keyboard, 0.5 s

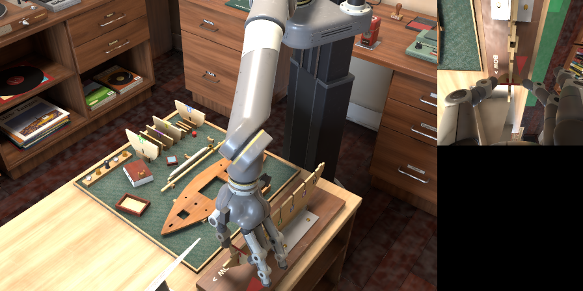R 26 848 649, -4 99 -11, 77 -4 -64, 50, tips 0 -38 176, 30 95 176, 0 36 178, -30 95 176. Base. Camera 1806, -2 64 76, 100 2 0

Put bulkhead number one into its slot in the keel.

> r2 z4 thumb 0 -11 2 middle 0 16 3
